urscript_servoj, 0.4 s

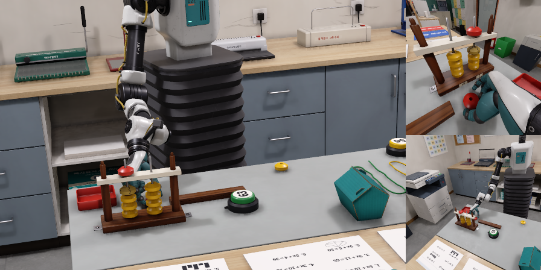R joints 8 15 80 -9 -43 82, 544 -384 826, 51 27 -82, 47 -88 0, 33, tips 15 14 124, 15 80 126, 6 43 74, -10 40 66, -21 39 60. Torso joints 412. Base. Camera 2218 -930 1590, -87 37 -32, 41 91 -6
servoj([0.1438, 0.2686, 1.3917, -0.1577, -0.7554, 1.4352])
rq_move(168)
set_thumb([0.015, 0.014, 0.124])
set_index([0.015, 0.080, 0.126])
set_middle([0.006, 0.043, 0.074])
set_ring([-0.010, 0.040, 0.066])
set_little([-0.021, 0.039, 0.060])
set_torso([0.412])
set_base([0.000, 0.000, 0.0000])

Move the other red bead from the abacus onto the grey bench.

servoj([0.1855, 0.2929, 1.5243, -0.2114, -0.9779, 1.5402])
rq_move(169)
set_base([0.000, 0.000, 0.0001])
